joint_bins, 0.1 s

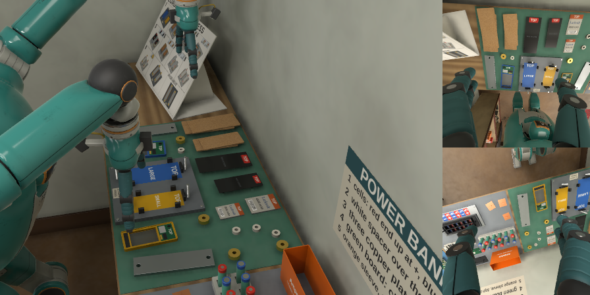R joints 49 122 7 115 -46 96 140, 350 -325 1101, 4 12 -99, 18 98 13, 126, tips 0 -75 146, 12 74 147, -12 74 147. L joints 150 56 -101 74 -54 98 -44, 541 138 1123, 0 0 -100, 0 -100 0, 126, tips 0 75 145, 12 -74 147, -12 -74 147. Torso joints 395. Base. Camera 331 -1036 1690, 20 79 -58, 97 -24 1

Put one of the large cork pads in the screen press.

141 119 114 131 122 126 134 255 128 128 128 128 128 128 128 128 128 128 128 128 128 128 128 128 255 128 128 128 128 128 128 128 128 128 128 128 128 128
